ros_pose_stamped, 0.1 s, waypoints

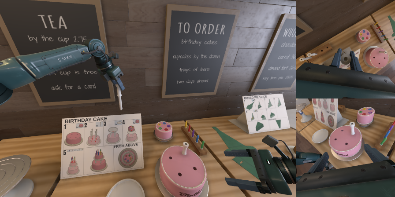R 406 -232 201, 31 75 -58, 92 -38 -1, 110. L 592 262 419, 44 -19 -88, -41 -91 -1, 25. Base. Camera 120 17 575, 90 17 -40, 19 -98 0
right_pose: {position: {x: 0.4062, y: -0.2321, z: 0.2013}, orientation: {x: -0.741, y: -0.492, z: -0.379, w: 0.257}}
right_gripper: {position: 0.1100}
left_pose: {position: {x: 0.5921, y: 0.2615, z: 0.4188}, orientation: {x: 0.947, y: -0.205, z: 0.242, w: 0.048}}
left_gripper: {position: 0.0251}
base: {forward: 0.0000, left: 0.0000, turn_left: 0.000}

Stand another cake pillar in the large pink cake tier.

right_pose: {position: {x: 0.4060, y: -0.2320, z: 0.2014}, orientation: {x: -0.742, y: -0.490, z: -0.379, w: 0.256}}
left_pose: {position: {x: 0.5735, y: 0.2101, z: 0.4188}, orientation: {x: 0.948, y: -0.198, z: 0.243, w: 0.047}}
left_gripper: {position: 0.0000}
base: {forward: -0.0002, left: -0.0001, turn_left: 0.000}
